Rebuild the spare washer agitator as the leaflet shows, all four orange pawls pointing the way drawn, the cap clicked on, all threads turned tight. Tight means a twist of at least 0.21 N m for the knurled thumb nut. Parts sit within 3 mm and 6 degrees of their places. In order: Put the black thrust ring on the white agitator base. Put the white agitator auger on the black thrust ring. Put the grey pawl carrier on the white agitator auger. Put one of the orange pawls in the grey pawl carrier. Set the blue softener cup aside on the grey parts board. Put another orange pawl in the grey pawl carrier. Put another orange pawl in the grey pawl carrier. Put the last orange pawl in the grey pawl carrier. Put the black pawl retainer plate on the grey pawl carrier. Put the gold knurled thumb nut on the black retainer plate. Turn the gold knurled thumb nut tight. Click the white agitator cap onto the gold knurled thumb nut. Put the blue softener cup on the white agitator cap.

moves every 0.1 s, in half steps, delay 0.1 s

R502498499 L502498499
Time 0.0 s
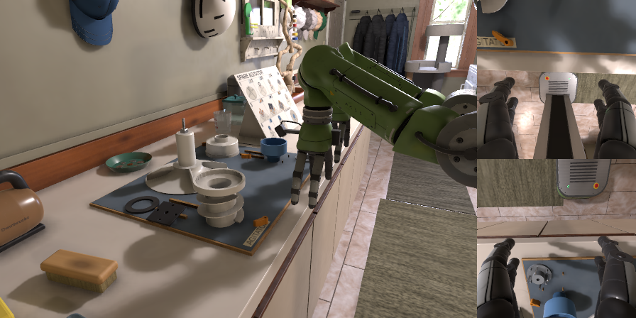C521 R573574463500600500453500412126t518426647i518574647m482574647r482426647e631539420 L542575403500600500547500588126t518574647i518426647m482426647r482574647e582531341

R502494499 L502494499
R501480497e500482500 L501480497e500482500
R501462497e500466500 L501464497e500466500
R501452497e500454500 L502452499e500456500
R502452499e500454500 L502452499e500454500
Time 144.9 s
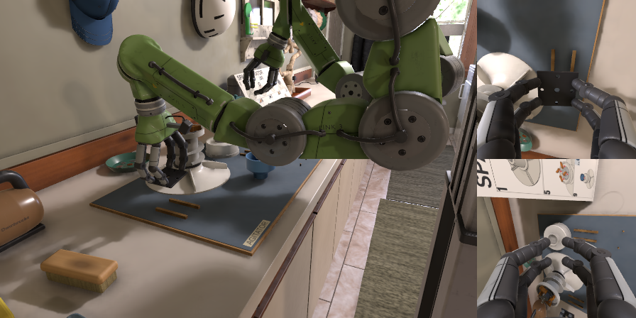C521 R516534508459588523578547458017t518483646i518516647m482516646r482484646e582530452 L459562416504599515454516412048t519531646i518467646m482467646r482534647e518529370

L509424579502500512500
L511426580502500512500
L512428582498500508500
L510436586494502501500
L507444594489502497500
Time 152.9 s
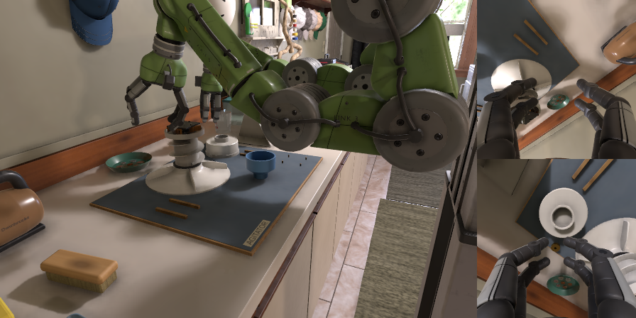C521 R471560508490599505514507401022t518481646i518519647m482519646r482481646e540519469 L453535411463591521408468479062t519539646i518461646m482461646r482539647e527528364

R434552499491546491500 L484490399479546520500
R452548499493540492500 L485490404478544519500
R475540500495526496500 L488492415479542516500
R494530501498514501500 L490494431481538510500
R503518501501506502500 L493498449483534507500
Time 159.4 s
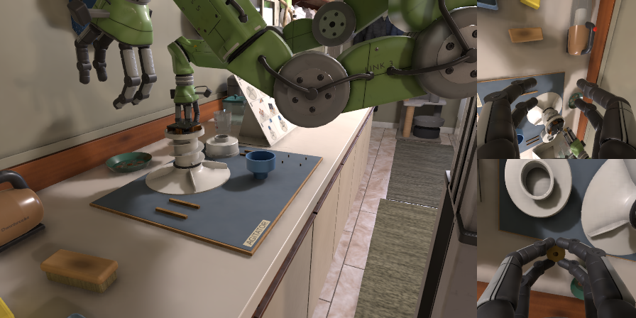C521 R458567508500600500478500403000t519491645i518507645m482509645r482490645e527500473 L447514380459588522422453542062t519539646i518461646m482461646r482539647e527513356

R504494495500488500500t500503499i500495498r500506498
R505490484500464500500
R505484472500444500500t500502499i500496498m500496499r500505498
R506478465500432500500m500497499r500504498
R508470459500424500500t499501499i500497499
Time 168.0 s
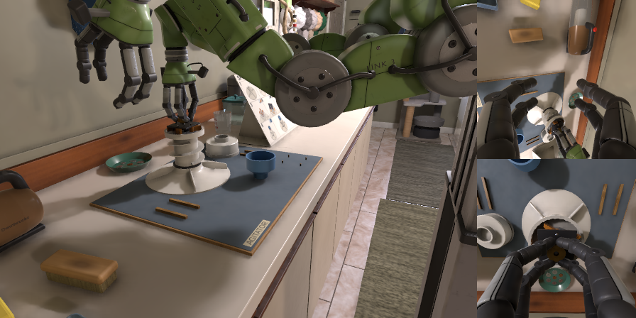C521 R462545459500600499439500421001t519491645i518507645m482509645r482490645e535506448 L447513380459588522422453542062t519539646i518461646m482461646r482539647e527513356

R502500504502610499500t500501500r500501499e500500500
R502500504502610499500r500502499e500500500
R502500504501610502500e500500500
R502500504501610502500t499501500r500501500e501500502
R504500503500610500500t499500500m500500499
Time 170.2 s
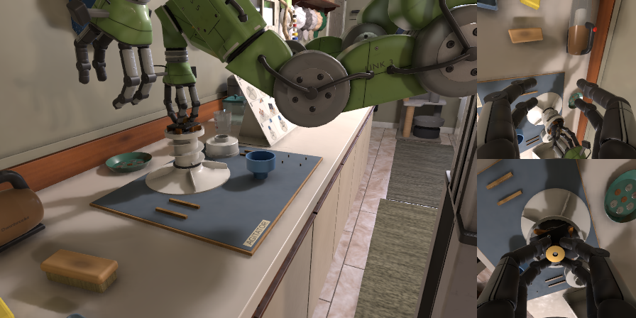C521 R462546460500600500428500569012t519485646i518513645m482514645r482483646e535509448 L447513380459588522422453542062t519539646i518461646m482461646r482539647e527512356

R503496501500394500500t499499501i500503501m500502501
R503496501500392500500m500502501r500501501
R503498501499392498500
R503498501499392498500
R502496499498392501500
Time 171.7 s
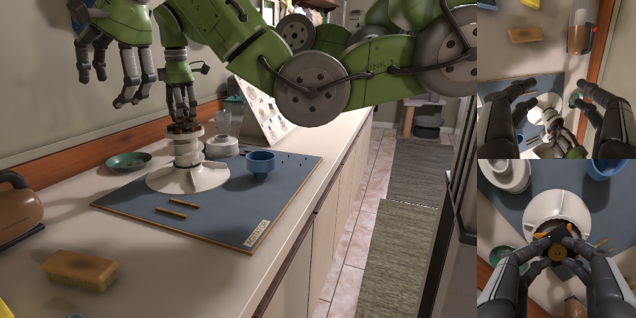C521 R462545460501600500564499423016t518484647i518516646m482516646r482483647e537494448 L447513380459588522422453542062t519539646i518461646m482461646r482539647e527512356

R504498500500392500500e500504500
R504500500501392502500
R503498501500392500500e500502500 Le498498501
R503498501500392500500
R502498499498392501500
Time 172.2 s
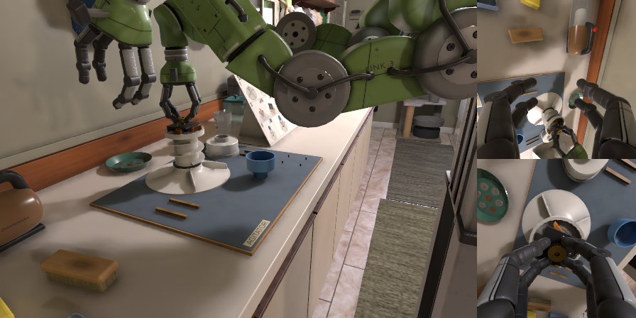C521 R462545460500600500599500513016t518484647i518516646m482516646r482483647e538494447 L447513380459588522422453542062t519539646i518461646m482461646r482539647e527512356

R504500500498390501500
R503500501500392500500
R503500501500392500500
R503498501500392500500
R503498501501390502500
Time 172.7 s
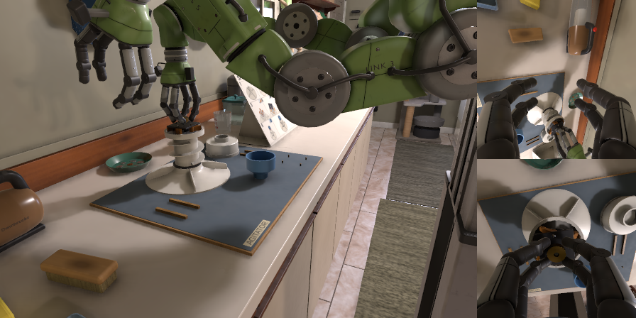C521 R462545460500600500541500591016t518484647i518516646m482516646r482483647e538489447 L447513380459588522422453542062t519539646i518461646m482461646r482539647e527512356

R504500500498398501500
R504500500498436501500
R503498501500478500500
hold
hold
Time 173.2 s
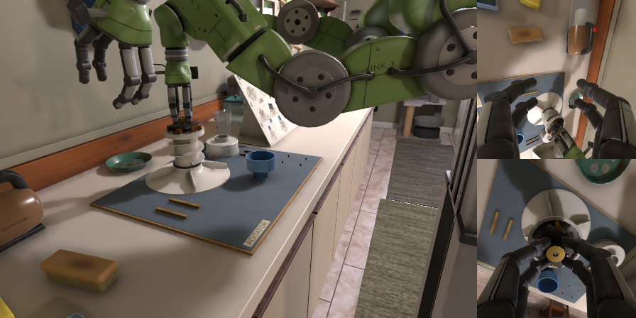C521 R462545460500600500493500600016t518484647i518516646m482516646r482483647e539488447 L447513380459588522422453542062t519539646i518461646m482461646r482539647e527512356

Rt500503500i500497500m500498500r500503500
Rt500505500i500495500m500496500r500505500
Rr500505500
Rt500502499i500497499m500497499r500505498
R503500501500506500500t500507496i500490495m500490495r500513494e498508501
R503500501500544500500t500501500i500499500m500498500r500503499
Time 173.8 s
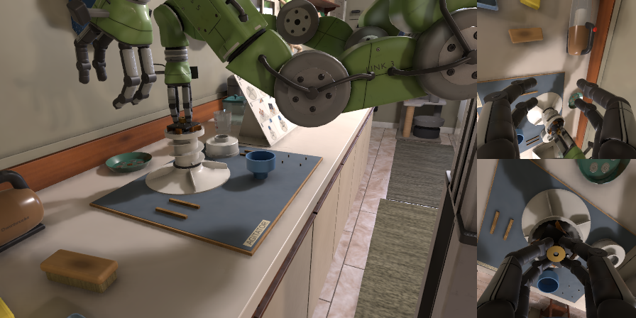C521 R462546459500600500495500600004t518489646i518510645m482511645r482488646e538489447 L447513380459588522422453542062t519539646i518461646m482461646r482539647e527513356

R503498501500584500500t500502500i500498500m500498500r500504499
R501496502501602502500t500507498i500492497m500491497r500510496
R503500501501606502500t500513494i500483492m500482491r500519491
R503498501500608500500t500510495i500487494m500485493r500516493
R501498502500608500500t500506498i500492497m500489496r500512496
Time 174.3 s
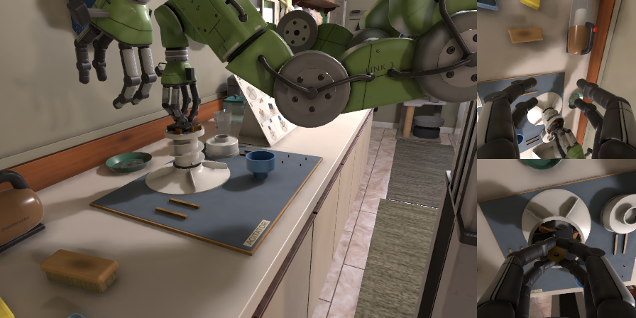C521 R462546459500600500575500566000t519494645i518506644m482510645r482491645e538495447 L447513380459588522422453542062t519539646i518461646m482461646r482539647e527513356

R501498502500606500500t499503499i500495498m500493498r500508497
R501498502500606500500t499501500i500497499m500495499r500506498
R501498502500606500500t499500500i500499500m500496499r500504499
R501498502502606499500t500499500i500499500m500497499r500502499
R503498501502606499500i500499500m500498499
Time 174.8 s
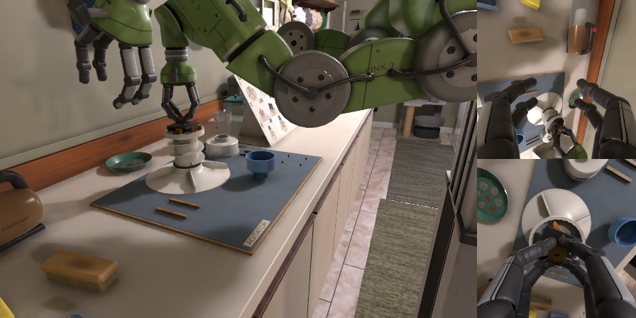C521 R462546460501600500596499473000t519493645i518508645m482512646r482490646e536500448 L447513380459588522422453542062t519539646i518461646m482461646r482539647e527513356

R503500501501606502500t500498500i500501500r500501499
R501500502501608502500m500498499
R503500501500608500500t499498501m500499500
R502500499500606500500t499500501i500499500m500498500r500501500
R500500500500606500500t500502500i500496499m500495499r500504499e494504501
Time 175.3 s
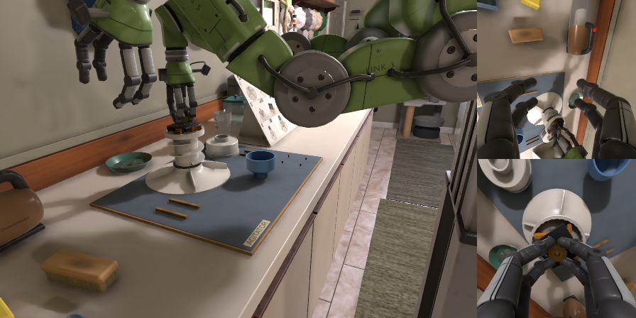C521 R462546460500600500530500405003t518490646i518509646m482512646r482490646e535506448 L447513380459588522422453542062t519539646i518461646m482461646r482539647e527513356

R500500500500606500500t500503499m500495498r500503499e498494501
R500500500500606500500t500502499i500497499m500496499
R500500500500606500500i500498499m500498499r500501499e498500501 Le498502501
R501500502500606500500t500501500i500499500m500499500r500501500
R501500502500606500500r500501500
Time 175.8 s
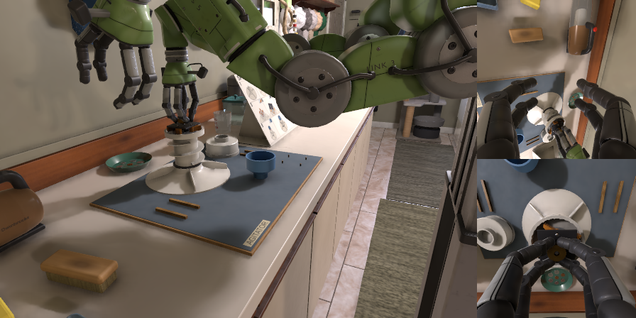C521 R463546459500600500436500423002t519491646i518509646m482511646r482490646e535506448 L447513380459588522422453542062t519539646i518461646m482461646r482539647e527512356

R501500502500606500500t500501500i500500501m499500500r500501500
R501500502500606500500r500501500
R501500502500608500500i500501500m500501500
R502500504501608502500t500501499
R502500504501606502500
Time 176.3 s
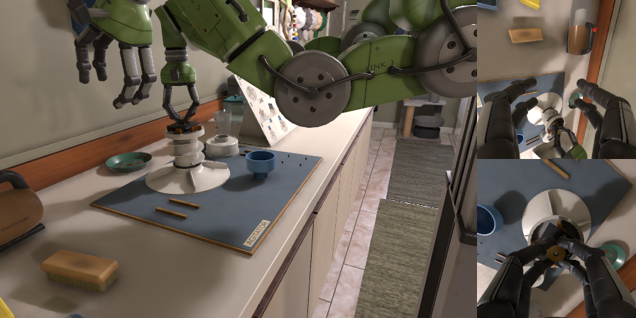C521 R462546459500600500401500512003t519490647i518508646m482512646r482489647e534511448 L447513380459588522422453542062t519539646i518461646m482461646r482539647e527513356

R501500502500606500500m500499499
R504500503500598500500m500499500
R503500501500562500500
R503500501t499501500
R503500501500504500500
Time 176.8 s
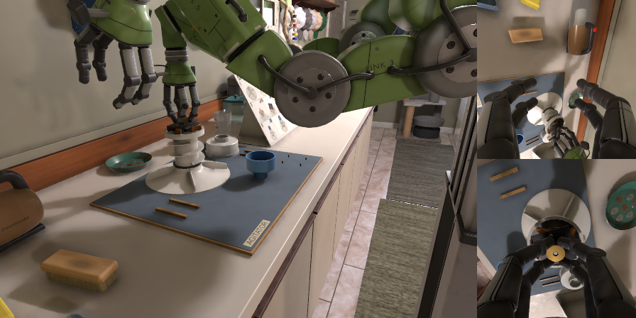C521 R462546459500600500430500571004t519489647i518509646m482511646r482488647e533511448 L447513380459588522422453542062t519539646i518461646m482461646r482539647e527512356

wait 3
Rt500500499i500502501m500501500r500500499
Rt500497500i500505501m500503500r500497500
Rt500495500i500507501m500505500r500496500
R503498501t500495500i500506500r500496500
Rt500496500r500496500
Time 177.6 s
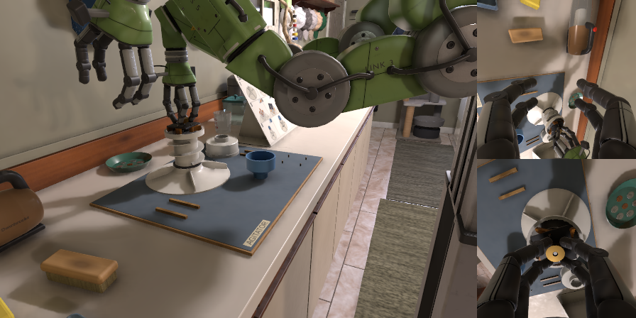C521 R462546460500600500430500571014t519485647i518515647m482515646r482485647e533511448 L447513380459588522422453542062t519539646i518461646m482461646r482539647e527512356

R504498500500492500500t500499500r500497500
R504498500500456500500
R504498500500418500500r500501500
R503496501500400500500r500501500
R503496501500396500500
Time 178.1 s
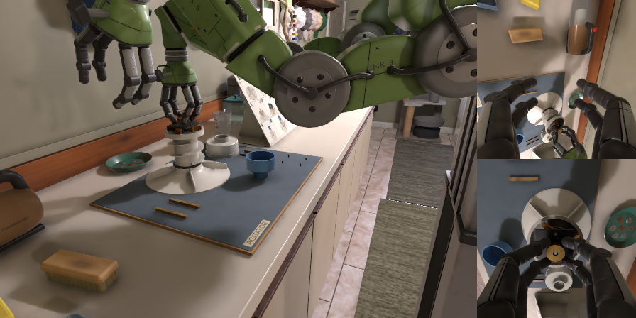C521 R462546460500600500404500528017t519484647i518516646m482516647r482484647e534509448 L447513380459588522422453542062t519539646i518461646m482461646r482539647e527512356

R503496501500396500500
R504498500500396500500
R504498500500396500500
R503498501500396500500
R503498501500396500500
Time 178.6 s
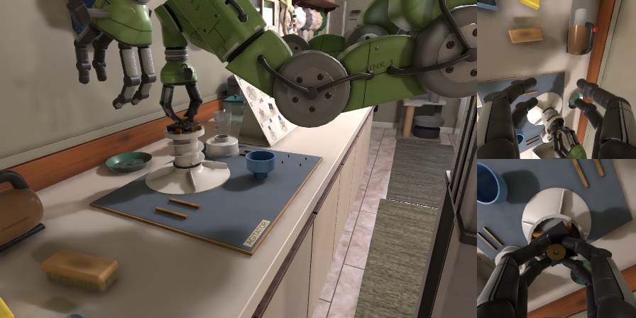C521 R462545460500600500423500436017t519484647i518517646m482516647r482484647e535505448 L447513380459588522422453542062t519539646i518461646m482461646r482539647e527512356

R503498501500396500500
R504498498500396500500
R504498500500396500500
R503498501500396500500
R503498501500396500500
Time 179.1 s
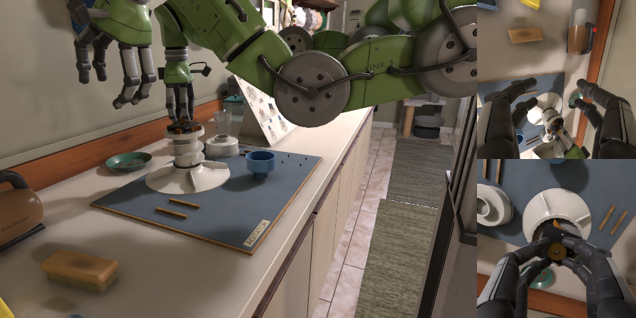C521 R462545460500600500510500400017t519484647i518517646m482516647r482484647e537501448 L447513380459588522422453542062t519539646i518461646m482461646r482539647e527512356

R503498501500396500500
R504498500500396500500
R504498500500396500500
R503498501500396500500
R502498499500396500500
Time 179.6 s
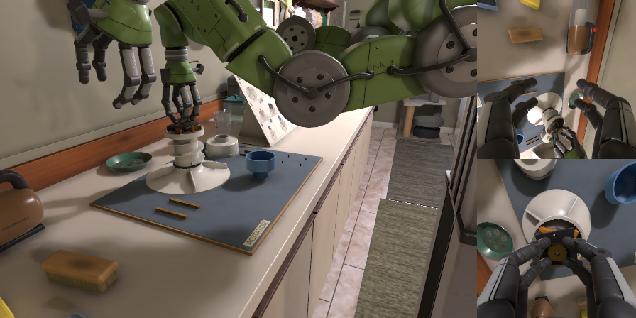C521 R462545460500600500588500452017t519484647i518517646m482516647r482484647e538496447 L447513380459588522422453542062t519539646i518461646m482461646r482539647e527512356

R503498501500396500500e498490501
R504498500500396500500e498500501
R503500501500396500500e498502501
R502500499498396501500e498500501
R504500500498396501500e498502501
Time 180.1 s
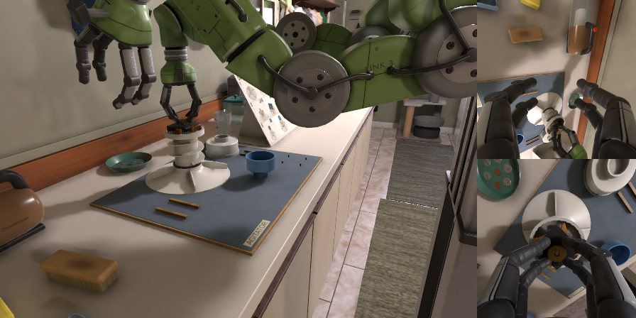C521 R462545460500600500589500546017t519484647i518517646m482516647r482484647e538494447 L447513380459588522422453542062t519539646i518461646m482461646r482539647e527512356

R504500500500396500500e498502501
R503500501500396500500e498500501
R503500501500396500500
R503500501500402500500e498502501 Le498498501
R503498501500438500500
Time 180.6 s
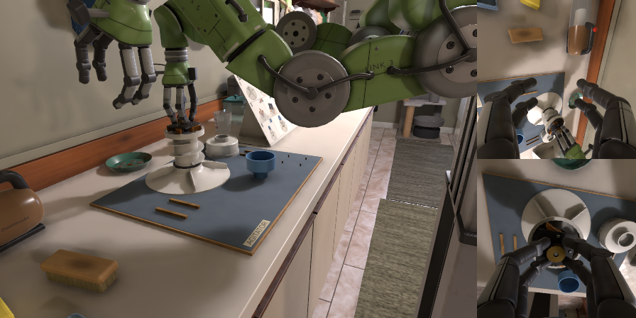C521 R462546460500600500514500599017t519484647i518517646m482516647r482484647e538494447 L447513380459588522422453542062t519539646i518461646m482461646r482539647e527512356

hold
hold
hold
Rt500505500i500495500m500495500r500505500
hold
hold
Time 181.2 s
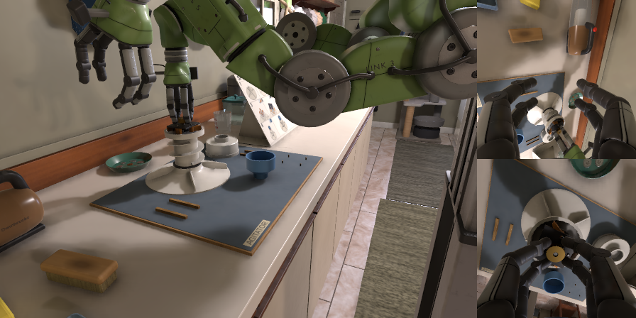C521 R462546460500600500504500600010t519487647i518514647m482513647r482486647e538495447 L447513380459588522422453542062t519539646i518461646m482461646r482539647e527512356

Rt500504498i500493497m500493497r500508496
R503500501500522500500t500509495i500486493m500485492r500517492
R503500501500564500500t500500501i500500501m500499500r500502500
R503496501501596502500t500500501i500500501m500498500r500503500
R503496501501606502500t500505498i500494498m500491497r500509496
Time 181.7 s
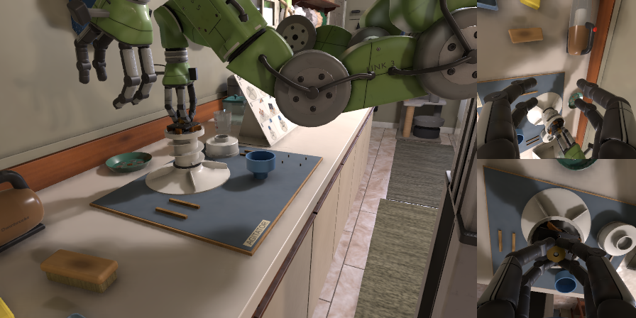C521 R462546460500600500544500590003t519490646i518509646m482511646r482489646e537497447 L447513380459588522422453542062t519539646i518461646m482461646r482539647e527512356

R501500502500608500500t500511494i500486492m500484492r500516492
R501498502500606500500t500507496i500491495m500489495r500510495
R501496502501606502500t499504499i500494498m500492497r500508497
R501496502501606502500
R501496502500606500500
